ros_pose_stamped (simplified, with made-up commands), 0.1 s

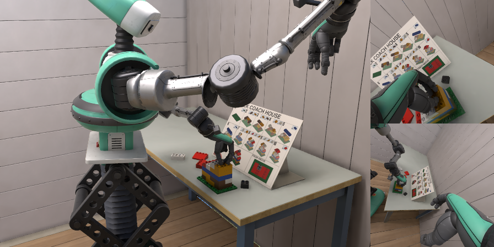R 521 -308 1288, 0 1 -100, 27 96 1, 77, tips 15 1 124, 24 93 125, 6 92 125, -10 40 66, -22 39 59. L 378 53 877, 2 0 -100, -96 -27 -2, 9, tips 15 -33 124, 24 -59 125, 6 -56 122, -10 -40 66, -21 -39 59. Base. Camera -20 -1161 1426, 19 94 -30, 98 -20 -1
right_pose: {position: {x: 0.5212, y: -0.3076, z: 1.2880}, orientation: {x: -0.134, y: -0.991, z: -0.004, w: 0.000}}
right_gripper: {position: 0.0766}
right_thumb: {thumb_x: 0.0148, thumb_y: 0.0007, thumb_z: 0.1243}
right_index: {index_x: 0.0237, index_y: 0.0927, index_z: 0.1250}
right_middle: {middle_x: 0.0058, middle_y: 0.0921, middle_z: 0.1253}
right_ring: {ring_x: -0.0098, ring_y: 0.0400, ring_z: 0.0660}
right_little: {little_x: -0.0216, little_y: 0.0393, little_z: 0.0594}
left_pose: {position: {x: 0.3784, y: 0.0526, z: 0.8773}, orientation: {x: -0.797, y: 0.604, z: -0.009, w: 0.006}}
left_gripper: {position: 0.0091}
left_thumb: {thumb_x: 0.0150, thumb_y: -0.0334, thumb_z: 0.1243}
left_index: {index_x: 0.0238, index_y: -0.0590, index_z: 0.1255}
left_middle: {middle_x: 0.0060, middle_y: -0.0561, middle_z: 0.1222}
left_ring: {ring_x: -0.0097, ring_y: -0.0402, ring_z: 0.0658}
left_little: {little_x: -0.0215, little_y: -0.0392, little_z: 0.0595}
base: {forward: 0.0000, left: 0.0000, turn_left: 0.000}

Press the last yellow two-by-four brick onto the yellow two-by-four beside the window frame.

right_pose: {position: {x: 0.5244, y: -0.3077, z: 1.2868}, orientation: {x: -0.134, y: -0.991, z: -0.004, w: 0.001}}
right_gripper: {position: 0.0770}
right_thumb: {thumb_x: 0.0149, thumb_y: 0.0008, thumb_z: 0.1244}
right_index: {index_x: 0.0236, index_y: 0.0936, index_z: 0.1249}
right_middle: {middle_x: 0.0057, middle_y: 0.0920, middle_z: 0.1253}
right_ring: {ring_x: -0.0099, ring_y: 0.0402, ring_z: 0.0657}
right_little: {little_x: -0.0210, little_y: 0.0396, little_z: 0.0586}
left_pose: {position: {x: 0.3782, y: 0.0531, z: 0.8661}, orientation: {x: -0.797, y: 0.604, z: -0.004, w: 0.004}}
left_gripper: {position: 0.0117}
left_thumb: {thumb_x: 0.0150, thumb_y: -0.0349, thumb_z: 0.1243}
left_index: {index_x: 0.0239, index_y: -0.0586, index_z: 0.1256}
left_middle: {middle_x: 0.0069, middle_y: -0.0646, middle_z: 0.1282}
left_ring: {ring_x: -0.0098, ring_y: -0.0404, ring_z: 0.0650}
left_little: {little_x: -0.0207, little_y: -0.0391, little_z: 0.0590}
base: {forward: 0.0002, left: -0.0001, turn_left: 0.000}
